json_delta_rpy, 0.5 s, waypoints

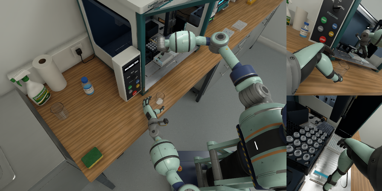R 418 -705 939, 9 -10 -99, -71 -70 0, 96, tips 15 -31 111, 21 124 112, 4 125 113, -13 126 109. L 492 -314 938, -45 -79 -42, -80 56 -20, 80, tips 15 1 124, 21 -94 126, 4 -94 125, -12 -95 122. Camera 558 215 1826, 1 -55 -84, -100 -1 -1

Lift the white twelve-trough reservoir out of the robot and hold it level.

{"right": {"position": {"x": 9.0, "y": 0.1, "z": -7.5}, "rotation": {"roll": 0.2, "pitch": 0.0, "yaw": 0.3}, "thumb": {"thumb_x": -0.1, "thumb_y": -0.1, "thumb_z": 0.4}, "index": {"index_x": -0.1, "index_y": 0.2, "index_z": -0.1}, "middle": {"middle_x": 0.0, "middle_y": 0.4, "middle_z": 0.3}, "ring": {"ring_x": -0.1, "ring_y": 0.0, "ring_z": 0.1}}, "left": {"grip": 0.84, "thumb": {"thumb_x": 0.1, "thumb_y": 0.3, "thumb_z": 0.0}, "index": {"index_x": 0.0, "index_y": -0.1, "index_z": -0.5}, "middle": {"middle_x": -0.1, "middle_y": -0.2, "middle_z": 0.0}, "ring": {"ring_x": 0.0, "ring_y": 0.2, "ring_z": 0.0}}}
